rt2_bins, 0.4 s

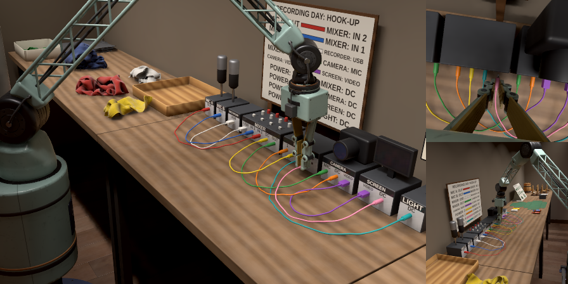R 837 -272 55, 10 3 -99, 22 -98 0, 10. Base. Camera 106 -1404 686, 33 86 -40, 94 -35 1

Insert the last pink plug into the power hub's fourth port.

0 135 130 128 128 128 128 248 128 128 128
